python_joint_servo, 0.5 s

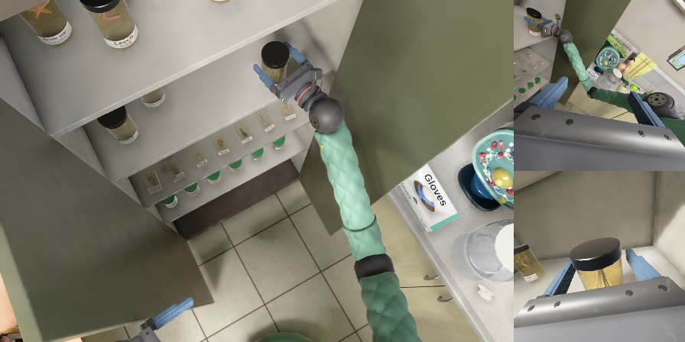R joints 28 20 6 101 -141 42 -15, 956 -423 104, 98 19 0, 19 -98 0, 92. L joints 63 32 -26 144 -87 73 39, 448 3 349, 10 -92 -38, -92 -23 32, 110. Torso joints 872. Camera 462 -98 1126, 23 -13 -96, -49 -87 0
right.servo_j([0.488, 0.352, 0.106, 1.771, -2.462, 0.736, -0.254])
right.gripper.move(0.092)
left.servo_j([1.095, 0.560, -0.446, 2.511, -1.525, 1.271, 0.678])
left.gripper.move(0.110)
torso.move(0.872)

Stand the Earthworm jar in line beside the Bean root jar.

right.servo_j([0.448, 0.364, 0.128, 1.851, -2.485, 0.816, -0.210])
